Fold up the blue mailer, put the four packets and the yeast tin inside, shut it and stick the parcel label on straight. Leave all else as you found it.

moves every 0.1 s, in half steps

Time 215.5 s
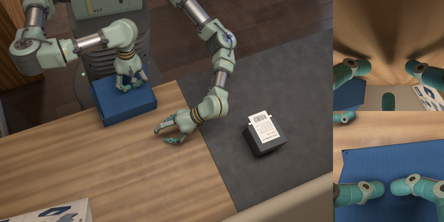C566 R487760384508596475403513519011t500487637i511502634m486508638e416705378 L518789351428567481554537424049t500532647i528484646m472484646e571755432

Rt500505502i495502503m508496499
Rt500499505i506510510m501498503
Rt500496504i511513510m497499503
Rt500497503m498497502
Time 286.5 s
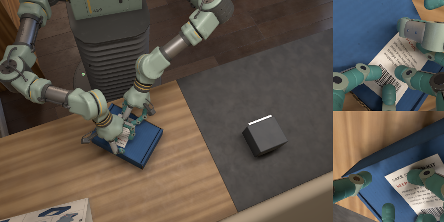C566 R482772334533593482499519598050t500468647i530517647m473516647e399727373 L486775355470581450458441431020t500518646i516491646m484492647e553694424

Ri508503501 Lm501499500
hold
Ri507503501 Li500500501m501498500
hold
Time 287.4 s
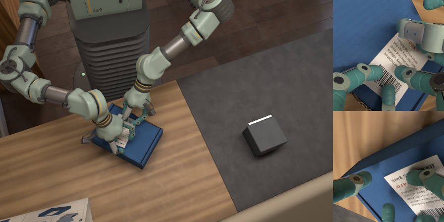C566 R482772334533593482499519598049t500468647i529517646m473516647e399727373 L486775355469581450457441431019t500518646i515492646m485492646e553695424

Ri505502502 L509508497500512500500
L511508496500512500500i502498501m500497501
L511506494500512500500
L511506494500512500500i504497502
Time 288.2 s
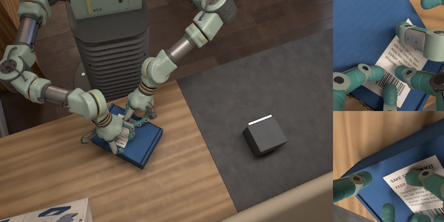C566 R482773334533593482499519598048t500468647i528516647m473516647e399728373 L488775354464581453451441436018t500518646i514493646m484494646e556697425

hold
Li506495503m501492501
hold
L504500501i506494503m501491501
L501486504
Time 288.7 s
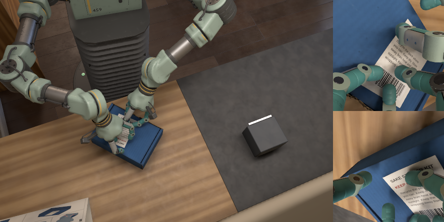C566 R482773334533593482499519598048t500468647i528516647m473516647e399728373 L488775354464581453451441436018t500518646i515492646m485492646e556697425

R500498500i505503502 L518464513i507494503
R500488500 L545440523500502500500
R495476505501492504500 L578426520500506500500i502498501m499499501
R488466514502480512500 L604426510500510500500i497503499m499505500
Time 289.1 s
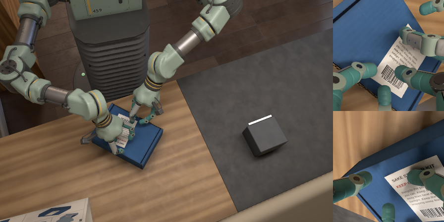C566 R482772334532593483498518598050t500468647i531518648m473516647e399727373 L495768356464581454450441436026t500518646i520487649m485485648e560694430

R484468522503466523500i502500500 L618436494500512500500i495504498m499506499
R486478524502454529500i497498499 L627446479500516500500
R490492523503448535500i496498498 L628454469500516500500
R493502519502444537500i496498499 L629456461500518500500
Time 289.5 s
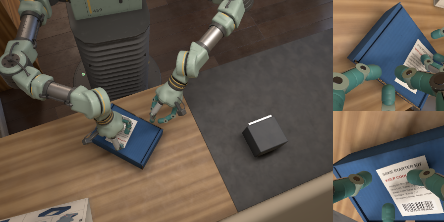C566 R479769337521597490474515595049t500468647i529517647m473516647e402720374 L513760353461581456446441440020t500518647i516490647m484491647e571697438

R495504517504444537500 L627458461500518500500
R495504519503446535500 L623460462500518500500
R495510519503450533500 L614462467500518500500
R495516517502456529500 L604464469500516500500
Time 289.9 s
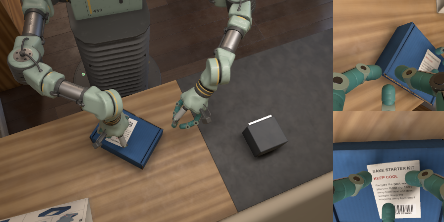C566 R479770340507600495449508586048t500468647i528516647m473516647e411714375 L529755348457581460441441444020t500518647i516491647m484491647e575703439

R496524514503468521500 L578470478
R497528508 L549480485498508500500
R497528506
R495524503500496502500
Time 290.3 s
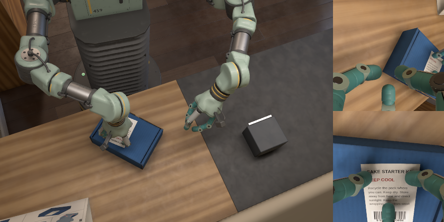C566 R478775341499600497437501578048t500468647i528516647m473516647e416714375 L540752345455581462439441448020t500518647i516491647m484491647e575705438

R496518501
R496514501
hold
hold
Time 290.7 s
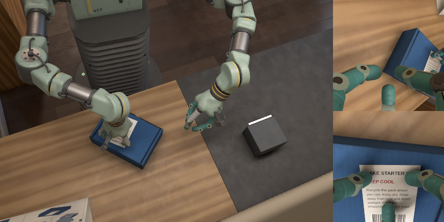C566 R478775341499600496437502577048t500468647i527516647m473515646e416715375 L540751345455581462438441448020t500518647i516491647m484491647e575705438

R498500502
R498484502
R498476502m499501500
hold
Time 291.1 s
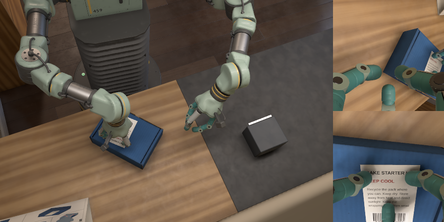C566 R478774341498600497437501577048t500468647i528516647m472516647e416714375 L540752344455581462438441448020t500518647i516491647m484491647e575705438

hold
hold
hold
Rm501500500
hold
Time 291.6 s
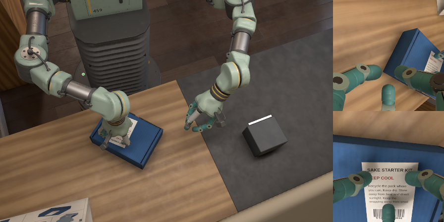C566 R478773341498600497437502577048t500468647i528516647m472516646e416713376 L540751345455581462438441448020t500518647i516491647m484491647e575705438

hold
hold
R496498501 L493498503
hold
hold
R496498501
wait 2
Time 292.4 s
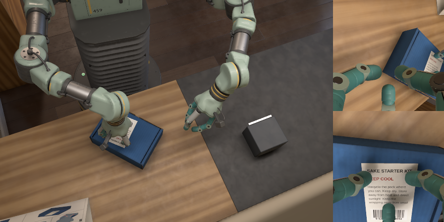C566 R478773341498600497437502577048t500468647i528516647m472516646e416713376 L539752345455581462438441448020t500518647i516491647m484491647e575705438

R495494503t500499500i501500500m499500500 Lt500501500i501500500m499500500
R495474505t500491500i508505500m492504500 Lt500510500i508496500m492496500
R491450509t500483500i515509500m485509500 Lt500518500i515492500m485491500
R470432526t500479500i518511500m481511500 Lt500524500i521488500m479488500
R447424544m486508500 Lt500524500i522487500m478487500
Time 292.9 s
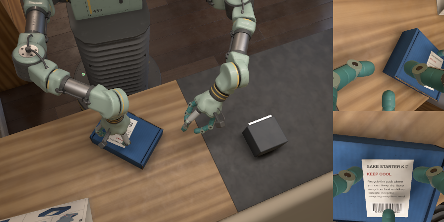C566 R477768342498600497437502577077t500453647i540523647m460523647e415710376 L539752345455581462438441448050t500534647i528484647m472484647e575705438

R423430565
R409438579e394468508 Lt500508500
R402446584
R400452586
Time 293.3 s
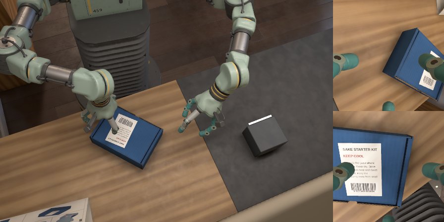C566 R467759350499600496437502577093t500445647i547527647m453527647e399704377 L539752345455581462438441448083t500550647i543475647m457475647e575705438

R400454584
R404456582
R411460575
R423464567
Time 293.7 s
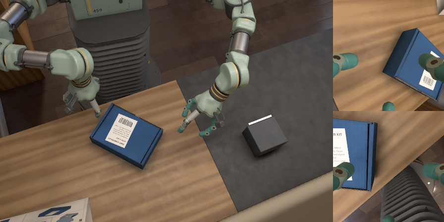C566 R451752364499600496437502577094t500445647i547527647m453527647e383700381 L539752345455581462438441448084t500550647i543475647m457475647e575705438

R446474548
hold
hold
R495496505
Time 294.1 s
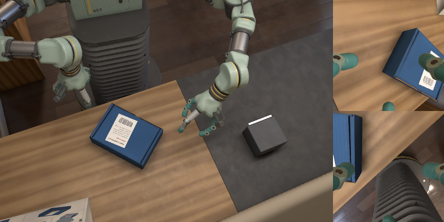C566 R445749369499600496437502577094t500445647i547527647m453527647e377699384 L539752345455581462438441448084t500550647i543475647m457475647e575705438

hold
hold
hold
hold
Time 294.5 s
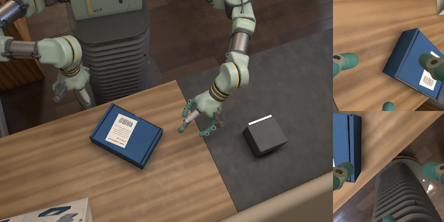C566 R444749369499600497437502577094t500445647i547527647m453527647e376699384 L539752345455581462438441448084t500550647i543475647m457475647e575705438

L499496504
hold
hold
L499496504
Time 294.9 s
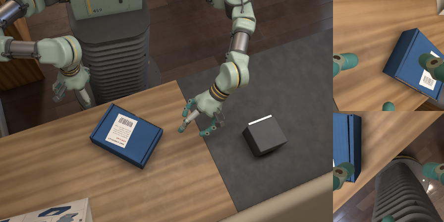C566 R444749369499600497437502577094t500445647i547527647m453527647e376699384 L539752345455581462438441448084t500550647i543475647m457475647e575705438

done
